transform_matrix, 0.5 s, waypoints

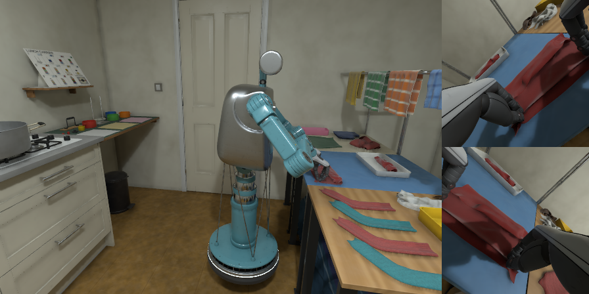R 401 -99 796, 0 1 -100, 100 -5 0, 0, tips 14 39 126, 20 52 126, 4 48 126. L 399 91 795, 0 0 -100, -100 -4 0, 0, tips 13 -39 125, 19 -50 125, 4 -48 125. Base. Camera 102 -1347 1322, -18 94 -29, 98 18 0
right matrix: 0.053 0.999 0.004 0.401 0.999 -0.053 0.007 -0.099 0.007 0.004 -1.000 0.796; gripper: 0.000; thumb: 0.014 0.039 0.126; index: 0.020 0.052 0.126; middle: 0.004 0.048 0.126
left matrix: 0.038 -0.999 0.002 0.399 -0.999 -0.038 -0.004 0.091 0.004 -0.002 -1.000 0.795; gripper: 0.000; thumb: 0.013 -0.039 0.125; index: 0.019 -0.050 0.125; middle: 0.004 -0.048 0.125
base: 0.000 0.000 0.000

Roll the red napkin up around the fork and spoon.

right matrix: 0.053 0.999 0.003 0.401 0.999 -0.054 0.003 -0.101 0.003 0.003 -1.000 0.792; gripper: 0.001; thumb: 0.017 0.063 0.116; index: 0.020 0.037 0.120; middle: 0.005 0.040 0.121
left matrix: 0.038 -0.999 -0.001 0.398 -0.999 -0.038 0.002 0.093 -0.002 0.001 -1.000 0.792; thumb: 0.017 -0.061 0.117; index: 0.019 -0.036 0.120; middle: 0.005 -0.044 0.122
